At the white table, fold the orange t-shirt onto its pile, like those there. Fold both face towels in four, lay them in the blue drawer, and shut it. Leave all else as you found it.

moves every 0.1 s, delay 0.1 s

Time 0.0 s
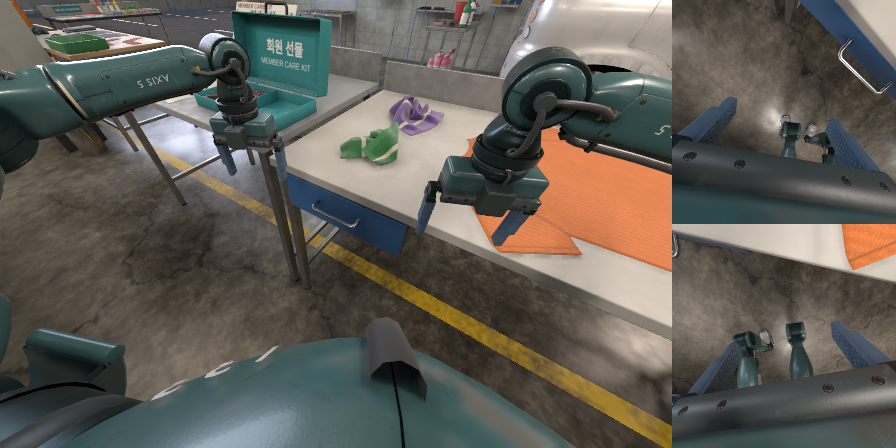C547 R546575313500600499598500481110e609530276 L451578361500600500598500482110e397527309 E510546

hold
E491498
E467493
E434486
E401479
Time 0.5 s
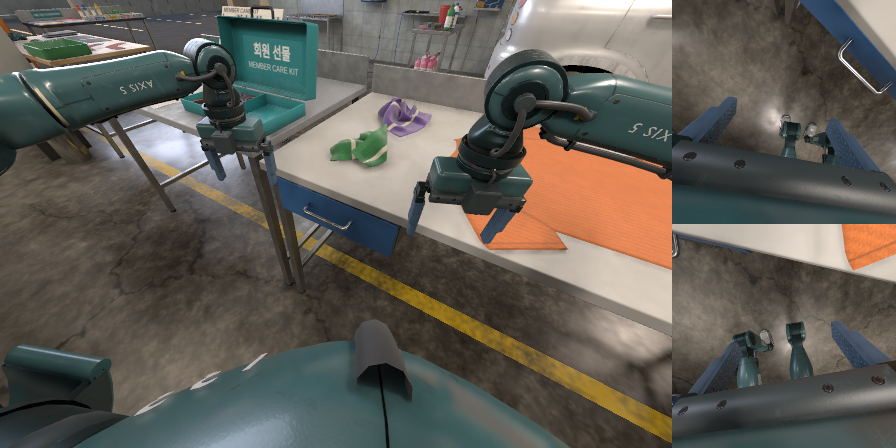C546 R539575316500600499599500489110e606530284 L442578357500600500599500489110e391528301 E506545

E377474
E367471
E372472
E392477
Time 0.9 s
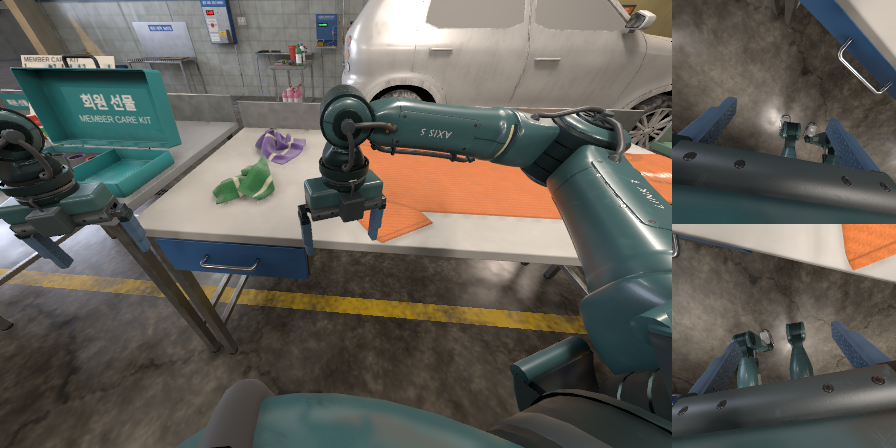C540 R491578326500600499592500539110e565532330 L386580314500600500592500539110e369530240 E477539

E426484
hold
hold
hold
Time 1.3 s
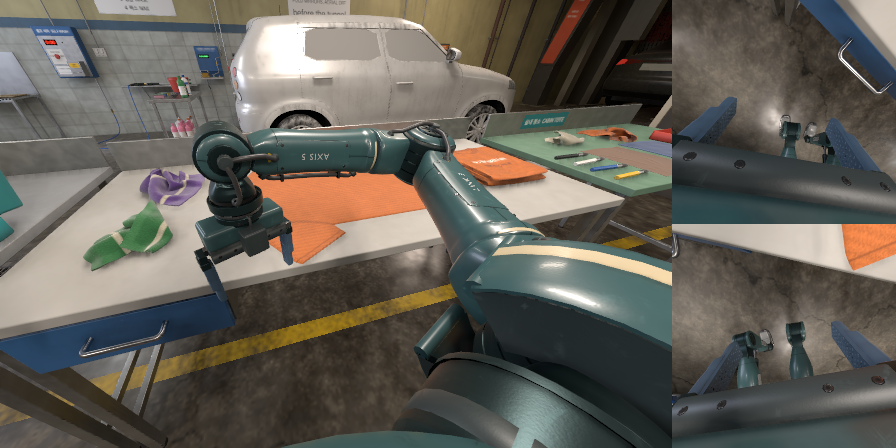C536 R461579320501600499575500566110e529534347 L365582275500600500575500566110e372531200 E459535

hold
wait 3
R500499500 L500499500
R500495500e500495500 L500495500e500495500
R500489500e500489500 L500489500e500489500
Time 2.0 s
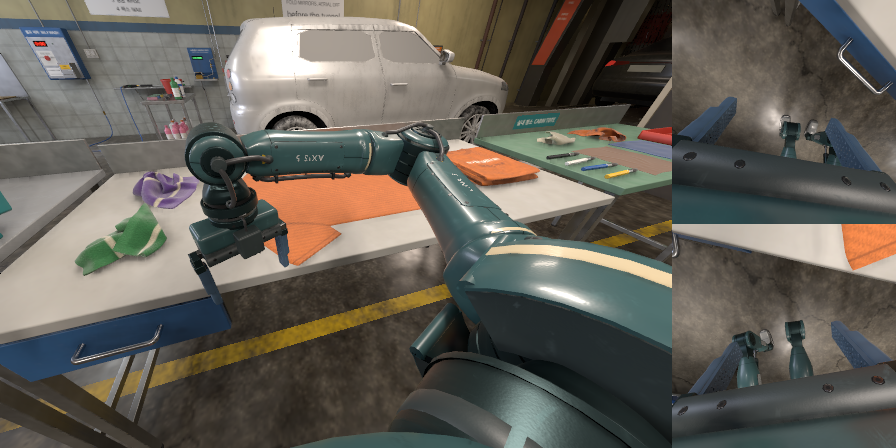C535 R460579319501600499575500566110e528534347 L364582274500600500575500567110e372532199 E458535

R500484500e500483500 L500484500e500483500
R500480500e500480500 L500480500e500480500
R500476500e500478500 L500476500e500478500
R500472500e499476500 L500472500e500476500
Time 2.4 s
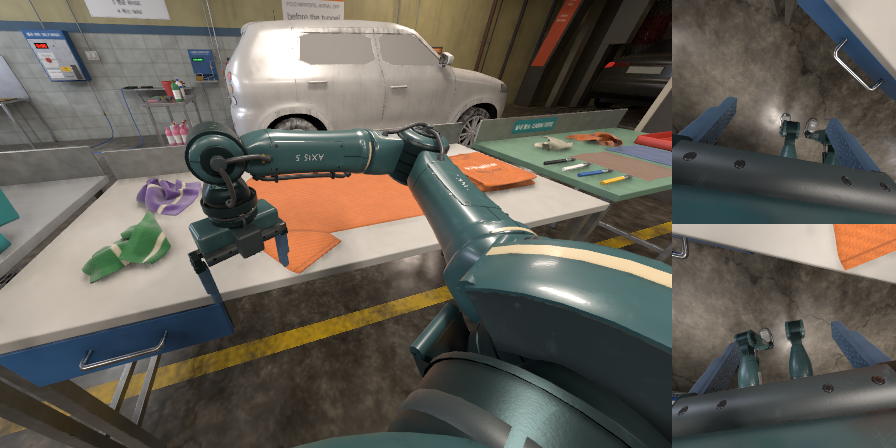C535 R460579319501600499575500566110e528535347 L364581274500600500575500567110e372533199 E458535

R500474500e500476500 L500474500e500477500
R500477500e500477500 L500477500e500477500
R500479500e500478500 L500479500e500478500
R500478500e500478500 L500478500e500478500
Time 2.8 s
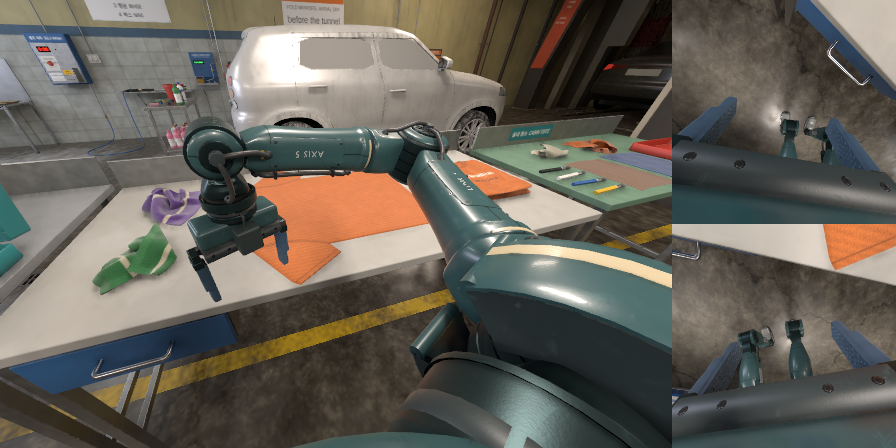C535 R460578319501600499575500566110e528535347 L364580274500600500575500567110e372532199 E458535

R500478500e500478500 L500478500e500478500
R500478500e500478500 L500479500e500478500
R500479500e500478500 L500479500e500478500
R500479500e500478500 L500479500e500478500
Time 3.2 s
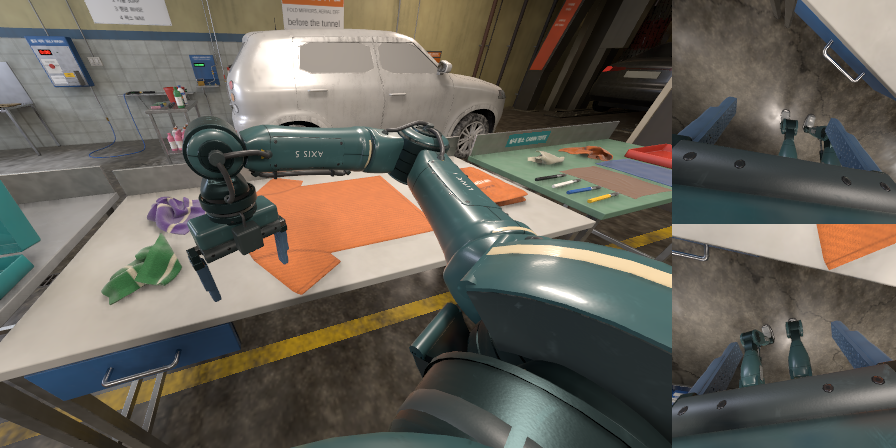C535 R460577319501600499575500566110e528533347 L364580274500600500575500567110e372531199 E458535

R500480500e500479500 L500479500e500479500
R500479500e500479500 L500479500e500479500
R500478500e500479500 L500479500e500478500
R500478500e500478500 L500478500e500478500
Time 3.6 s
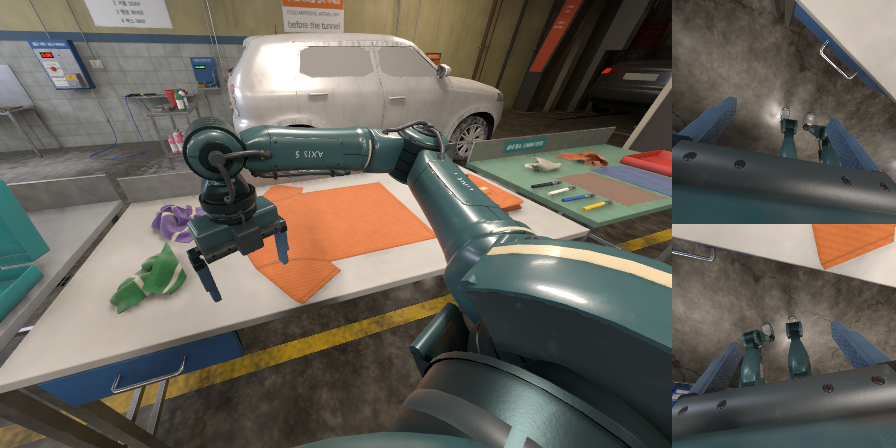C535 R460577319501600499575500566110e528534347 L364580274500600500575500567110e372532199 E458535

R500479500e500479500 L500478500e500479500
R500480500e500479500 L500480500e500480500
R500483500e500481500 L500483500e500481500
R500487500e501483500 L500488500e499483500
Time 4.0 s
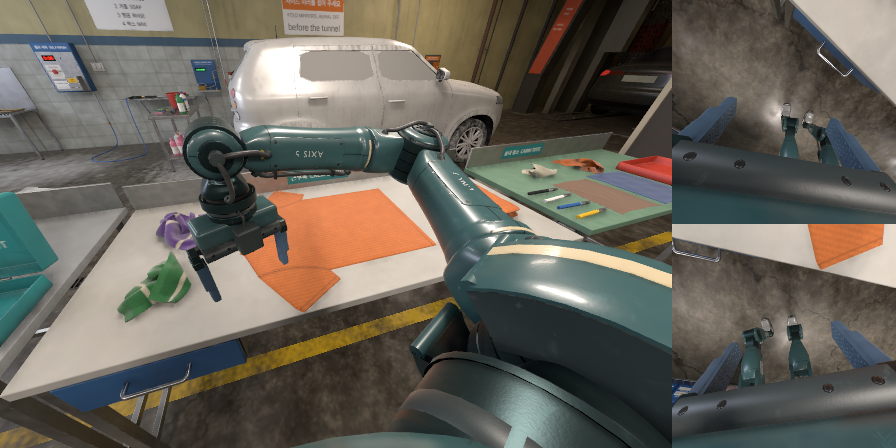C535 R460578319501600499575500566110e528534347 L364580274500600500575500567110e372532199 E458535

R500492500 L500492500e500488499
Le500496500
hold
R500499500
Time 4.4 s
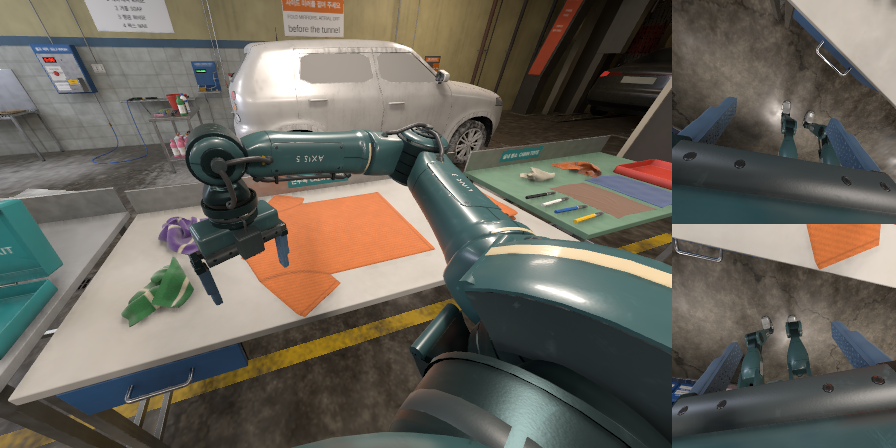C535 R460579319501600499575500566110e528534347 L364582274500600500575500567110e372531199 E458535

hold
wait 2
B502497497
B504492492
B507487488
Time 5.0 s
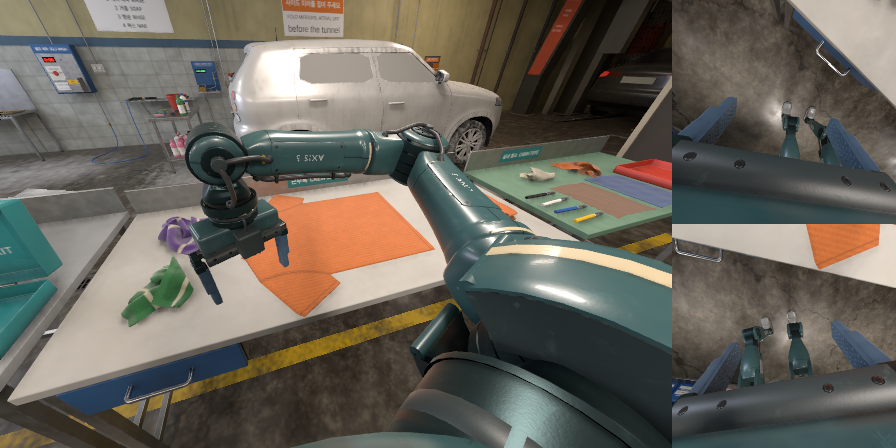C535 R460579319501600500575500566110e528534347 L364582274500600500575500567110e372531199 E458535

B510483484
B512478480
B513475476
B515471473
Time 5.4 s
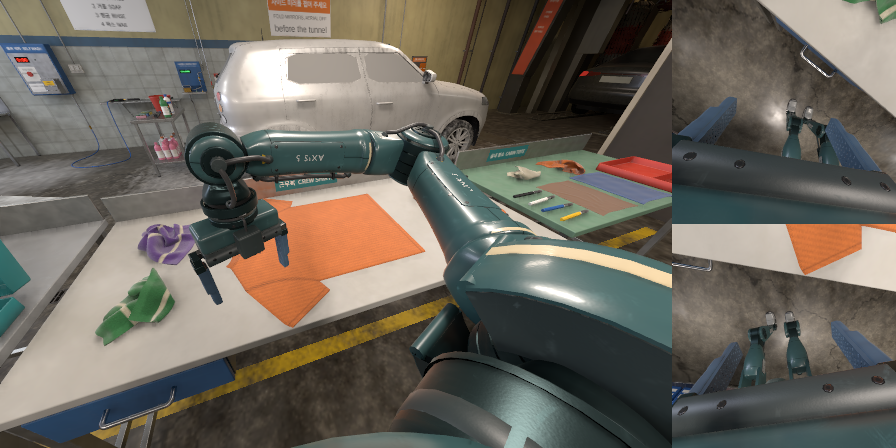C535 R460579319501600500575500566110e528534347 L364582274500600500575500567110e372531199 E458535

B517469471
B518466468
B519464466
B519463465
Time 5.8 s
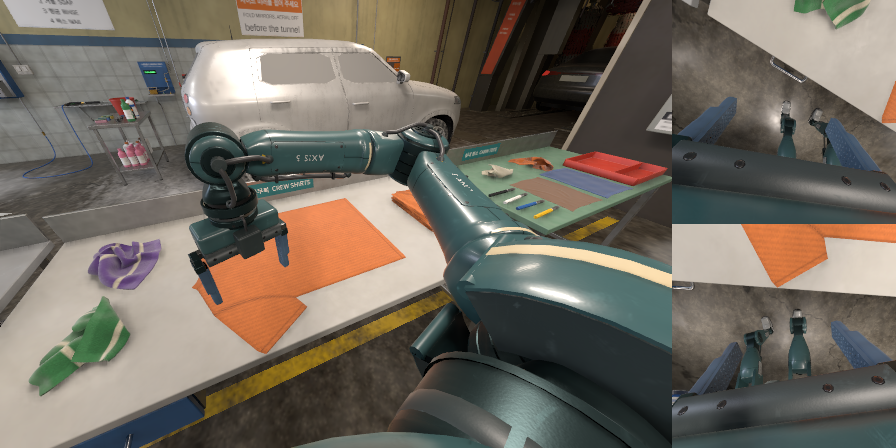C535 R460579319501600500575500566110e528534347 L364582274500600500575500567110e372531199 E458535

B520462465
B520462464
B520462464
B519464466
